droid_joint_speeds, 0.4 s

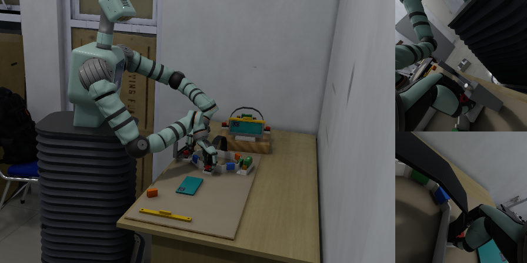R joints 36 14 -31 94 41 -135 133, 513 -157 40, 0 1 -100, 64 -76 -1, 16, tips 6 24 104, 18 50 105, 3 54 105. L joints 70 34 -74 80 130 -76 -57, 437 26 50, 0 -1 -100, 58 82 -1, 15, tips 18 -26 104, 16 -56 106, 3 -50 104. Torso joints 238. Base. Camera 430 -1714 685, 2 95 -30, 100 0 6

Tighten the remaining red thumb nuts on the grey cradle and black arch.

[0.00, -0.02, 0.02, -0.02, -0.01, -0.02, 0.03, 0.98, 0.004, 0.002, -0.001, 0.000, 0.000, 0.000, 0.000, 0.000, 0.000, 0.01, -0.02, 0.00, -0.04, 0.03, -0.05, -0.04, 0.99, -0.007, 0.002, 0.000, 0.000, 0.000, 0.000, 0.000, 0.000, 0.000, 0.000, 0.000, 0.000, 0.000]
